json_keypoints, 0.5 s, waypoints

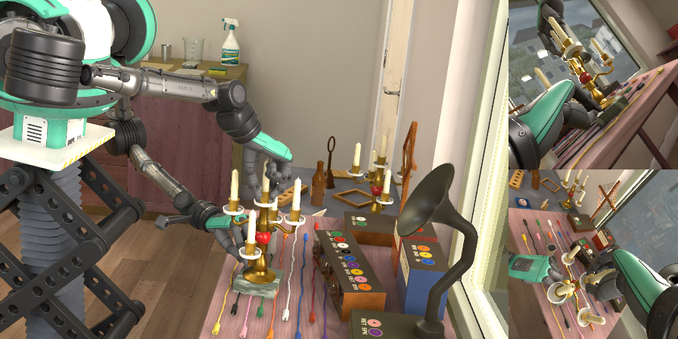R 478 -112 272, 0 0 -100, 76 65 0, 13, tips 15 33 124, 24 61 125, 6 60 125, -10 40 58, -21 39 53. L 451 -78 103, 63 -44 -64, -53 36 -77, 0, tips 14 -44 121, 24 -47 125, 5 -50 125, -10 -42 57, -22 -42 52. Base. Camera 657 -1238 703, -17 93 -32, 98 20 6
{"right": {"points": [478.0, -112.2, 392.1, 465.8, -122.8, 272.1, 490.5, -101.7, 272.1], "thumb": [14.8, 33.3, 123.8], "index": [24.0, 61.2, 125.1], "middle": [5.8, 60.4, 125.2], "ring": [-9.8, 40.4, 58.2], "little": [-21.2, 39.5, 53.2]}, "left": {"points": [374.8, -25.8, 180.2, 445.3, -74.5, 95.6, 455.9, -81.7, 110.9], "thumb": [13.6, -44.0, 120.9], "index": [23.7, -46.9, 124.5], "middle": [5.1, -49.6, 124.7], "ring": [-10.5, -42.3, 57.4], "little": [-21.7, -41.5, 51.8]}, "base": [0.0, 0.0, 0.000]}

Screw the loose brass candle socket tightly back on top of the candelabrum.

{"right": {"points": [479.1, -111.2, 391.9, 469.2, -108.1, 271.9, 488.8, -113.7, 271.8], "thumb": [15.6, 45.4, 119.9], "index": [22.0, 53.6, 123.3], "middle": [6.3, 53.8, 122.8], "ring": [-9.9, 41.3, 56.6], "little": [-21.1, 40.2, 52.3]}, "left": {"points": [375.2, -26.1, 179.9, 445.7, -74.8, 95.3, 456.4, -82.0, 110.7], "thumb": [15.7, -53.5, 118.4], "index": [22.8, -44.3, 122.6], "middle": [5.1, -44.5, 122.0], "ring": [-10.3, -43.0, 55.8], "little": [-21.7, -41.5, 50.8]}, "base": [0.0, -0.1, 0.000]}
